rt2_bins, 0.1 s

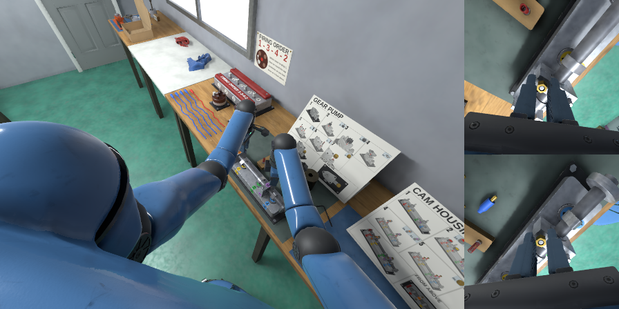R 563 123 121, 0 0 -100, -91 -41 0, 19. L 655 311 122, 0 0 -100, -100 2 0, 19. Base. Camera 96 39 846, 54 32 -78, 51 -86 0

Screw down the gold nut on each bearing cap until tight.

0 128 128 128 128 128 173 203 128 128 128 128 128 171 203 128 128 128
